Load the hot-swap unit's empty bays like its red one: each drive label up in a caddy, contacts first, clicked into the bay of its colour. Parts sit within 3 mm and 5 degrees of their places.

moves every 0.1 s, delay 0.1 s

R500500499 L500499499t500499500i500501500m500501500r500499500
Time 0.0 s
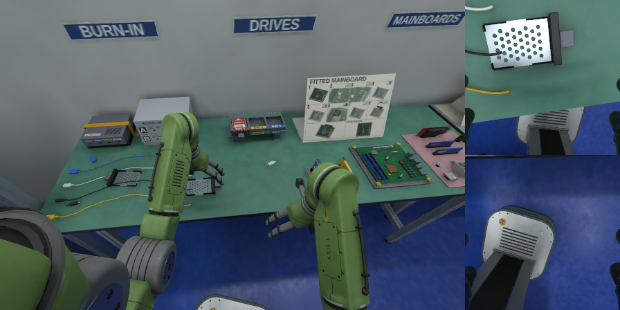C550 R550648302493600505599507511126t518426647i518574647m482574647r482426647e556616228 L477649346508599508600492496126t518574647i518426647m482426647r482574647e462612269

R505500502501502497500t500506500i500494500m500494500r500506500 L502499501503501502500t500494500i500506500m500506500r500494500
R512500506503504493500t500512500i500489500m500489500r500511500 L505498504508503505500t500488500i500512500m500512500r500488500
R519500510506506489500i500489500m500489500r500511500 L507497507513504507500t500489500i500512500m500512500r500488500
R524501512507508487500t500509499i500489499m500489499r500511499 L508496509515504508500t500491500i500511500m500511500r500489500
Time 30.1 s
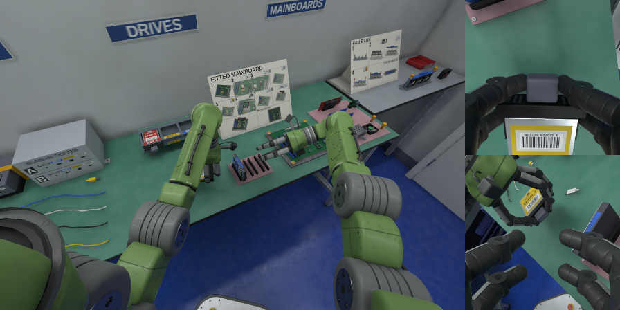C550 R532635364410542493525566571029t518478647i518523647m482523647r482477646e571591294 L486654358500600499510499400021t518518646i518481646m482457646r482542647e467603283

hold
R496504496503504497500t500498500i500502500m500502500r500498500e496516486 L493499501500506500500
R495510494507509495500t500497500 L488499505500513501500
R494513491509512494500m500502500 L485499507500516501500
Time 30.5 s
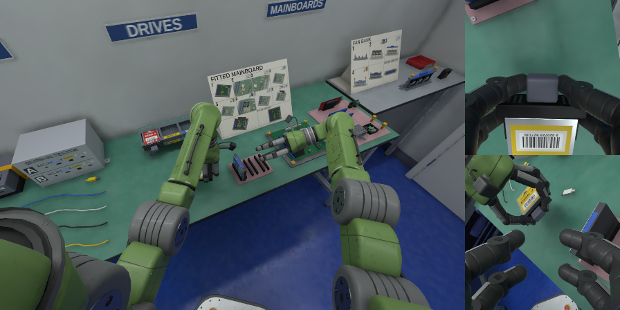C550 R531636363411545498530563572031t518477647i518524647m482523647r482477646e571593291 L485654358500600499504499400021t518518646i518481646m482457646r482542647e468603283

R494512491510513493500t500499500 L483499507501518501500t500472485i500543474m500546485
R493514491510513493500m500501500 L482500507501519501500
R493513491509512493500 L483500507500518501500
R493512492508511494500 L485500506500516501500
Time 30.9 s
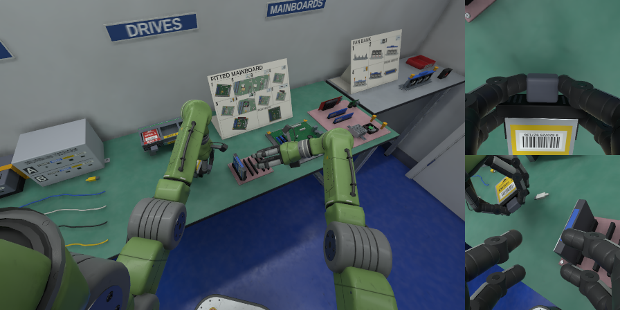C550 R529642361418553522550548572034t518475647i518525647m482525647r482475646e565606274 L477654362499600500477500403021t519518646i518481646m482457646r482542647e466605287

R494512494508511495500 L487500506501514501500
R494514493509512494500 L486500506501514501500
R493514492510512493500 L485499507501516501500
R493513492509512493500 L484499507501518501500
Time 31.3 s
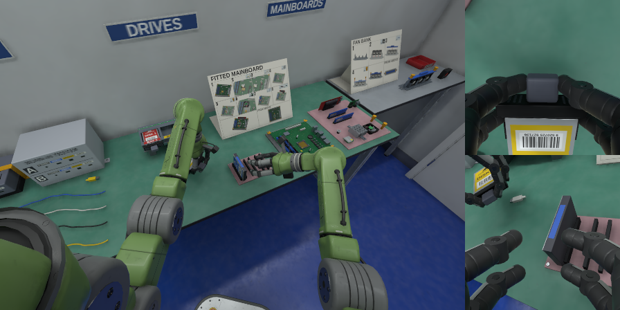C550 R526648359429556542566534567034t518475647i518525647m482525647r482475646e560615258 L471655365499600500456499410021t519518646i518481646m482457646r482542647e464606289

R494511492508511494500 L483499507501518501500
R494513493508511494500 L485500506500515501500
R493514493509512494500 L487499505501513501500
R493515492510513493500 L487499506501515501500
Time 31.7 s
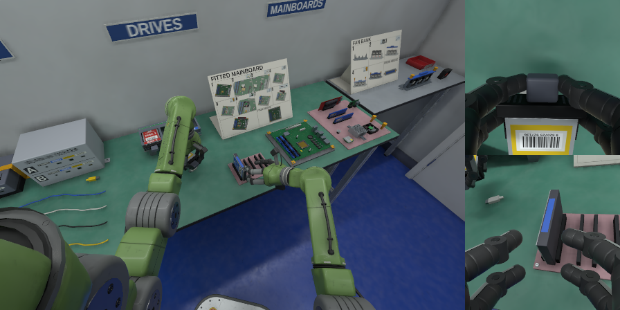C550 R524653357443556560579519558034t518475647i518525647m482525647r482475646e557620244 L464656369499600500435499424021t519518646i518481646m482457646r482542647e462607293

R493515491511513493500 L485499507501517501500
R493514492510512493500 L483500507501518500500
R494511494508511494500 L483500507501519500500
R497506496505506497500 L484499507501517501500
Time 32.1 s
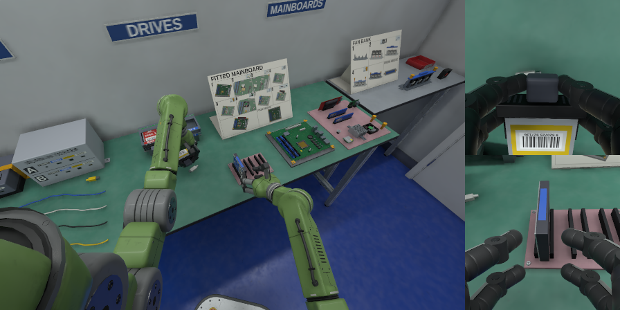C550 R522659355461552576590502544034t518475647i518525647m482525647r482475646e555624231 L457656373499600501418500443021t519518646i518481646m482457646r482542647e459608296

R499502498 L487499506501514501500
L493499503501508501500
hold
hold
